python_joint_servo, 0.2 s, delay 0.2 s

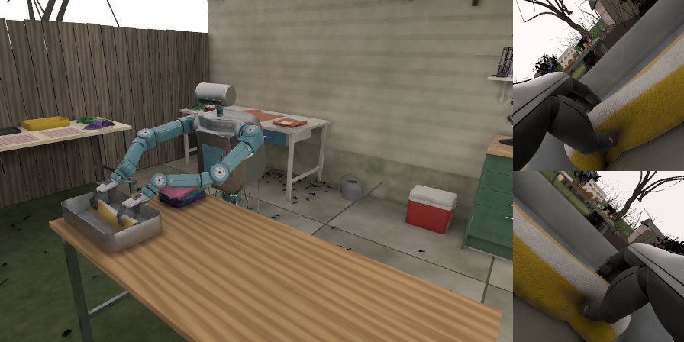R joints 90 19 -102 57 33 -37 75, 759 -145 850, 33 1 -94, 94 2 33, 35, tips 16 21 125, 21 72 126, 4 72 126. L joints 68 3 -45 50 6 -48 39, 761 87 852, 33 -1 -94, -94 4 -33, 38, tips 15 -20 125, 21 -73 125, 4 -72 125. Torso joints 245. Base. Camera 1412 1334 1576, -73 -59 -34, -63 77 2
right.servo_j([1.576, 0.327, -1.781, 0.999, 0.567, -0.652, 1.306])
right.gripper.move(0.035)
right.move_thumb(0.016, 0.021, 0.125)
right.move_index(0.021, 0.072, 0.126)
right.move_middle(0.004, 0.072, 0.126)
left.servo_j([1.180, 0.052, -0.778, 0.878, 0.105, -0.831, 0.681])
left.gripper.move(0.038)
left.move_thumb(0.015, -0.020, 0.125)
left.move_index(0.021, -0.073, 0.125)
left.move_middle(0.004, -0.072, 0.125)
torso.move(0.245)
base.move(0.000, 0.000, 0.000)

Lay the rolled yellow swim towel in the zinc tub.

right.servo_j([1.584, 0.330, -1.779, 1.003, 0.591, -0.655, 1.290])
right.gripper.move(0.049)
right.move_thumb(0.014, 0.013, 0.124)
right.move_index(0.021, 0.078, 0.125)
right.move_middle(0.004, 0.078, 0.125)
left.servo_j([1.183, 0.052, -0.776, 0.884, 0.109, -0.841, 0.679])
left.gripper.move(0.048)
left.move_thumb(0.015, -0.015, 0.124)
left.move_index(0.021, -0.078, 0.125)
left.move_middle(0.004, -0.079, 0.125)
